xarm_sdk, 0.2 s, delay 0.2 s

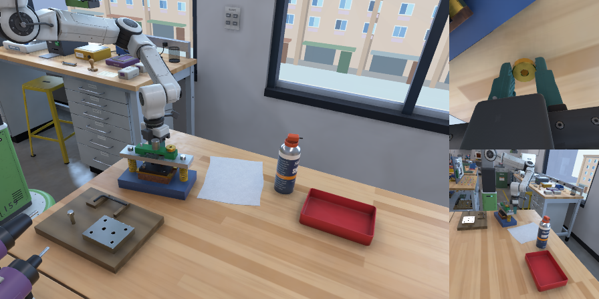R 692 152 38, 1 3 -100, -98 22 0, 28. Base. Camera 1285 -685 667, -31 80 -51, 92 39 4
arm.set_servo_cartesian([692.1, 152.3, 38.1, 179.9, 1.7, -102.7])
arm.set_gripper_position(256)
base.move(0.0, 0.0, 0.0)

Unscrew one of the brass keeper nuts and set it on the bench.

arm.set_servo_cartesian([692.3, 152.7, 27.5, 179.8, 1.6, -102.6])
arm.set_gripper_position(205)
base.move(-0.1, 0.0, 0.0)
